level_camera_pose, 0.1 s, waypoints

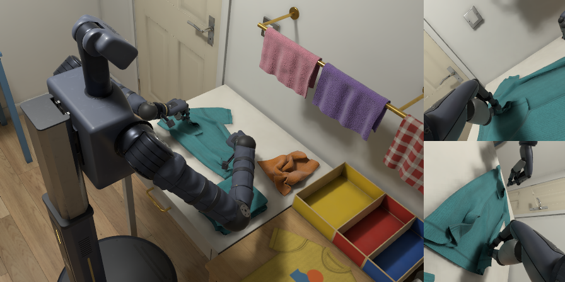R 187 1261 1268, 42 84 34, -62 -1 78, 0, tips 15 38 125, 17 53 126, 7 45 63, -10 43 56, -22 42 51. L -36 1236 1426, 36 89 29, -63 46 -62, 0, tips 9 -47 120, 21 -46 124, 6 -44 68, -10 -41 61, -22 -40 55. Base. Camera 2095, 4 69 72, 100 -6 0
R547815567542584534438499578000t500500500i500500500m500500500r500500500l500500500 L491809607536589529437546438000t500500500i500500500m500500500r500500500l500500500 B500500500

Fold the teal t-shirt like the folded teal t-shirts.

R546816566545581537438499578000t506541477i508462476 L488814604539587532438550439000t502503500i501496501l501500501
